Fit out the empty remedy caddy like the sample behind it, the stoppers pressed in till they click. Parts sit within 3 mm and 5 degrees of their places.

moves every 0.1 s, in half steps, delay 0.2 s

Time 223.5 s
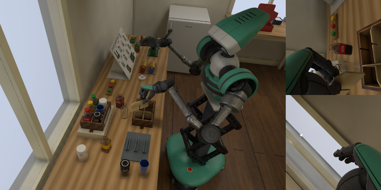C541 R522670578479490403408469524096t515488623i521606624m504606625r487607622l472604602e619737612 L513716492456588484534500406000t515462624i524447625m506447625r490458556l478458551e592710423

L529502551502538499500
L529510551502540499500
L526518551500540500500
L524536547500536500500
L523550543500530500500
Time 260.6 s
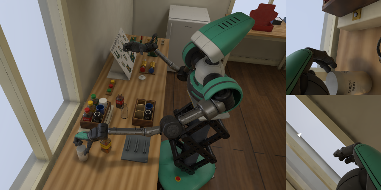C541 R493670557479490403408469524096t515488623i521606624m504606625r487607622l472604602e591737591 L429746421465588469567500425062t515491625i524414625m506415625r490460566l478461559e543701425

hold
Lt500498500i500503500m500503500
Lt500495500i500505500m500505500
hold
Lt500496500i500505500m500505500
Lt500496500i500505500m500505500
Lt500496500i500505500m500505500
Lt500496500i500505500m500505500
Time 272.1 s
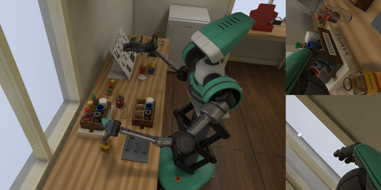C541 R493670557479490403408469524096t515488623i521606624m504606625r487607622l472604602e591737591 L460732435456590504491500400060t515491625i524416626m506416625r490459566l479461560e556706406

hold
L500508500t500495500i500505500m500505500
L500516500t500490500i500510500
L500526500t500495500i500505500
L500528500t500496500i500505500m500505500
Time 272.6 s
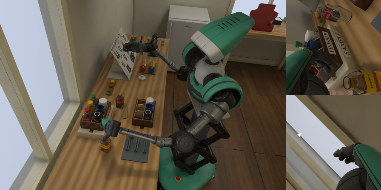C541 R493670557479490403408469524096t515488623i521606624m504606625r487607622l472604602e591737591 L460733435457590504491500400052t515487625i524420626m506419625r490459566l479461560e556706406

L500528500t500497500m500505500
L503524500t499500500m501500500
L503520500t500495499i500504499m500502500r500500499l500500499
L500512500t500499500i500501500r500501500l500499500
L500506500t500497500i500502500
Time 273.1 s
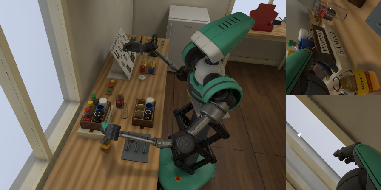C541 R493670557479490403408469524096t515488623i521606624m504606625r487607622l472604602e591737591 L460740436457590504491500400043t515482624i524426626m506423625r490459566l479461560e557708407

Lt499500500i500499500m500501500
hold
Lt500501500l500501500
Lt500498500i500503500m500502500
Lt500495500i500505500m500505500
Lr500499500
Lt500496500i500505500m500505500
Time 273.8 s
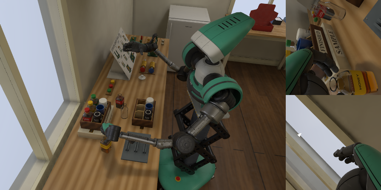C541 R493670557479490403408469524096t515488623i521606624m504606625r487607622l472604602e591737591 L460741436457590504491500400036t515479624i524429625m506427625r490460566l479461560e557709407

Lt500501500i500505500m500505500
Li500505500
Li500505500m500505500
Li500505500m500505500
Li500505500
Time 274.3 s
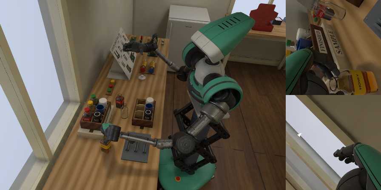C541 R493670557479490403408469524096t515488623i521606624m504606625r487607622l472604602e591737591 L460741435457590504491500400028t515479624i524436625m506434625r490460566l479461560e557709407

Li500503500m500499500
Lt501493499i499501499m500501499r500500499
Lt501487498i499503498m500503498r500500497l501499498
L500496500t501484497i499505498m500507498
L501478502t501486497i499506498r500500497l501500497
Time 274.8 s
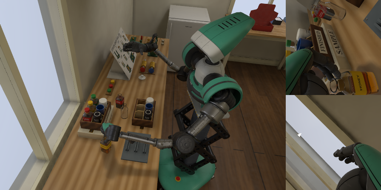C541 R493670557479490403408469524096t515488623i521606624m504606625r487607622l472604602e591737591 L460741436457590504491500400026t515478624i524438625m506436625r490460565l479461559e557709407

L502456503i499507498m500507498r500500497l500500497
L507428510500498500500i499508498
L517412522r500500497l500500498
L526408538500494500500r500500497l501499498
L536414553500492500500
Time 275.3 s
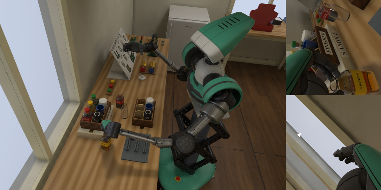C541 R493670557479490403408469523096t515488623i521606624m504606625r487607622l472604602e591737591 L462728438457590503492500400024t515476624i524438625m507436626r490460561l479461555e557706406

L545428569500492500500m499507497r500499497l500499498
L552440578500490500500
L559454586502490499500
L561460589502488499500r499499498l500499498
L563466595500488500500
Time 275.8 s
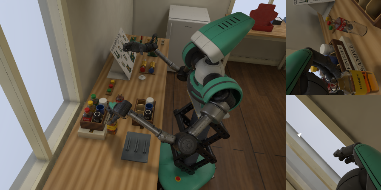C541 R493670557479490403408469523096t515488623i521606624m504606625r487607622l472604602e591737591 L472712453456590500500500400024t515476624i524438625m506436625r491459558l479459553e558707404

L563470595500488500500
L564472597502488499500
L565470594502488499500
L565470594500488500500
L563474595500488500500
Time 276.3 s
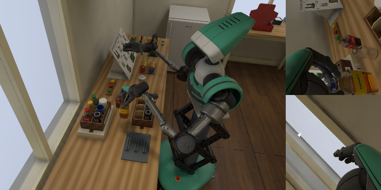C541 R493670557479490403408469524096t515488623i521606624m504606625r487607622l472604602e591737591 L489704479457590495511500401024t515476624i524438625m506437625r490458556l478459551e556709409

L562484594502488499500
L560494588502488499500
L554516577500490500500
L543538563500492500500t499487497r500499500
L529552541
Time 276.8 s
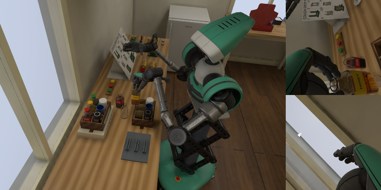C541 R493670557479490403408469524096t515488623i521606624m504606625r487607622l472604602e591737591 L504701501458590490522500402024t515476624i524438625m506437625r490458556l478459551e549708420

L516550521
L508542507500498500500
L502530503
L501516502500500500500
hold
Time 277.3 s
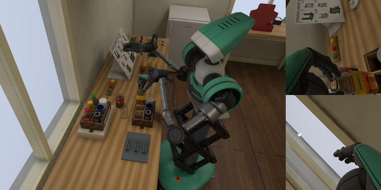C541 R493670557479490403408469524096t515488623i521606624m504606625r487607622l472604602e591737591 L509712507458590489524500403024t515476624i524439625m506436625r490458556l478459551e552714421

hold
hold
hold
hold
L500498497
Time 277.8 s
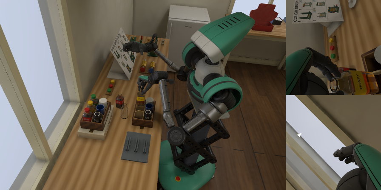C541 R493670557479490403408469524096t515488623i521606624m504606625r487607622l472604602e591737591 L509714507458590490524500403024t515476624i524439625m506436625r490458556l478459551e553714421

hold
hold
L500498500
hold
L500500500
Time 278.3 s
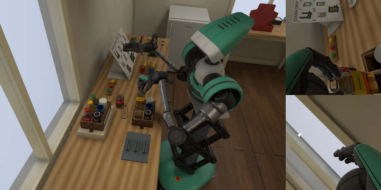C541 R493670557479490403408469524096t515488623i521606624m504606625r487607622l472604602e591737591 L509714507458590490524500403024t515476624i524439625m506436625r490458556l478459551e553714421

L500508497503508500500
L501518494504516499500
L501526494503514498500
L500530497
L502532499
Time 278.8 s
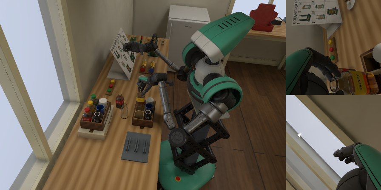C541 R493670557479490403408469524096t515488623i521606624m504606625r487607622l472604602e591737591 L508716507458591494517502402024t514476624i524439625m506436625r490458556l478459551e556716418

L501530502
L503532500
L502536499
L503546498
L503552500
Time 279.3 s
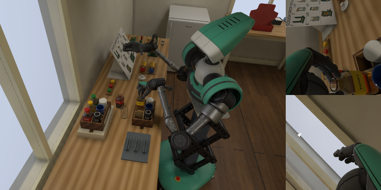C541 R493670557479490403408469524096t515488623i521606624m504606625r487607622l472604602e591737591 L508726506459591494516502401024t514476624i524439625m506436625r490458556l478459551e560719416

L500548500
L500538500
L502520499
hold
L500498500
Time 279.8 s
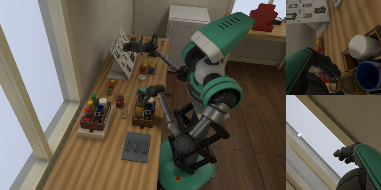C541 R493670557479490403408469524096t515488623i521606624m504606625r487607622l472604602e591737591 L509737506459591495516502401024t514476624i524439625m506436625r490458556l478459551e565722414

hold
hold
L503500500
L503502500501498502500
L503504500
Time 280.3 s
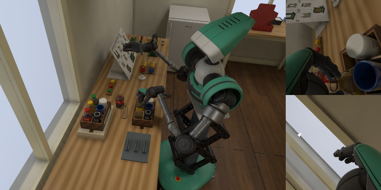C541 R493670557479490403408469524096t515488623i521606624m504606625r487607622l472604602e591737591 L509737506458591495516502401024t514476624i524439625m506436625r490458556l478459551e565722414

L500506500
L500504500
hold
hold
Lt500491498i499505498m500505498
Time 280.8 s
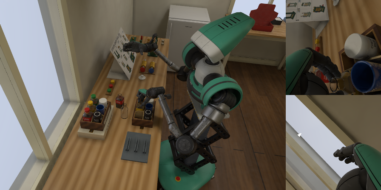C541 R493670557479490403408469524096t515488623i521606624m504606625r487607622l472604602e591737591 L509738506458591495517502402024t514476624i524439625m506436625r490458556l478459551e566723414

L500500500t500497499i500502499m500502499
Lt500501500i500499500m500499500
Lt500501500i500498500m500498500
Lt500501500i500498500m500498500
Lt500502500i500498500m500498500
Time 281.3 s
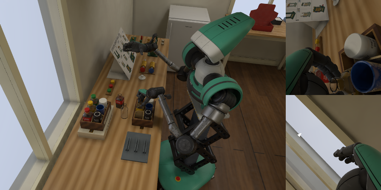C541 R494670557479490403408469524096t515488623i521606624m504606625r487607622l472604602e591737591 L509738507458591495517502402027t514478624i524437625m506435625r490458556l478459551e566723414

Lt500505500i500493500m500493500r500501501l500501501
Li500490500m500493500r500503503l501502503
Lt500502500m500494500r500502506l500502505
Lt501498500l500501503
Li499499500r500500503l500500502
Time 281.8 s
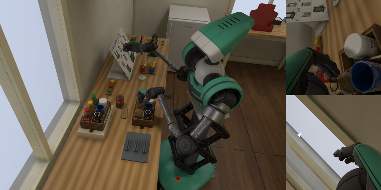C541 R493670557479490403408469524096t515488623i521606624m504606625r487607622l472604602e591737591 L509738506458591495517502402040t514483624i524428625m506428625r490460559l479460554e566723414

Lr500500502l501500502
Lt500499500r500500502
Lr500500502
Lr500500502l500500502
Lr500500502
Rr500499500 Lr500500502l500500502
Ri501500500m501500500r500480501l501492504
Ri502500500m502500500r501448487l503463506
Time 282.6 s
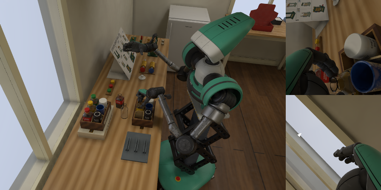C541 R493670557479490403408469524096t515488623i521606624m504606625r487607622l472604602e591737591 L509738506458591495517502402038t515480624i523427625m506427625r490460565l478461558e566723414

Rr502436457l507439486
Ri502500500r502456447l507444457
Rr502484459l505471452
Rr501498485l501495470
Rr500500498l500501492
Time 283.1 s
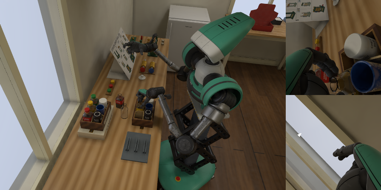C541 R493670557479490403408469524096t515488623i523605624m506606625r489540577l480539579e591737591 L509738506458591495517502402038t515480624i523427625m506427625r490460566l478461559e566723414

Rt500502501i500494501m500497500r500500497l500501497 L502496499
Rt500508501i500489501m500492500 L502478499
Rt500511501i500486501m500488500 L498458497
Rt500512501i500488500m500488500 L490434490500496500500
Rt500512500i500489500m500488500 L482422476500492500500
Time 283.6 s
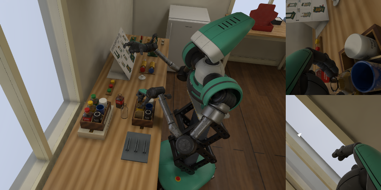C541 R493670557479490403408469524092t515493624i524597626m506601625r490540567l479539560e591737591 L509736506458591495517502402038t515480624i523427625m506427625r490460566l478461559e564722414

Rt500512500i500490500m500488500 L468432452500486500500
Rt500511500i500496500m501490500 L452454428500480500500
Rt500505500i500497500m501495500 L440476412498474501500
Rt500501500m500499500 L437490408498472501500
Rt500505500i500495500m500497500r500500499l500500499 L440498402497472500500
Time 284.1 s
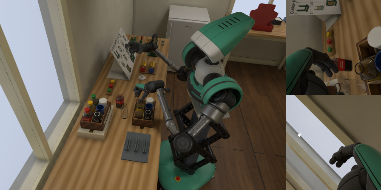C541 R493670557479490403408469524057t515511624i524583626m507583625r490540567l479539559e591737591 L499720492459590489531502405038t515480624i523427625m506427625r490460566l478461559e561716410

Rt500501500i500499500m500499500l501500500 L448498399497470500500
Rt500505500i500498500m500497500 L464498394497468502500
Rt500499500i500502500m499500500l500500501 L482496391497468502500
Rm499500500 L502496388497468502500
Rm500501500 L515496388498466501500
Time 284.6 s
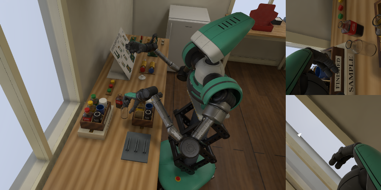C541 R493670557479490403408469524051t515514624i524580626m506581625r490540566l479539559e591737591 L488720466463590477555501416038t515480624i523427625m506427625r490460566l478461559e568712399

L526498389498466501500
L534498393497468500500
L542498397496470501500
L548498398496470501500
L551498403497472500500
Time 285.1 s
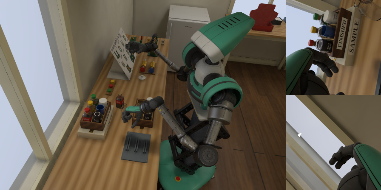C541 R493670557479490403408469523054t515512624i524581626m506581625r490540566l478539560e591737591 L494719440470589467574501433038t515480624i523427625m506427625r490460566l478461559e586705385

L552496407498474501500e594412455
L546496425498478501500e578418470
L537498444497482500500e560472489
L532500453499486498500e547530509
L529500455499488498500e541550517
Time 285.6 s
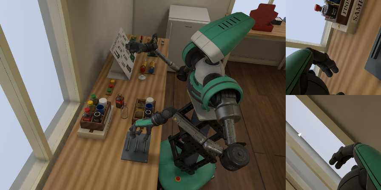C541 R494670557479490403408469523054t515512624i524581626m506581625r490540566l478539560e591737591 L507719417477588459588501452038t515480624i523427625m506427625r490460566l478461559e607688376

L522500463499490498500
L513500480
hold
L500500500500498500500
hold
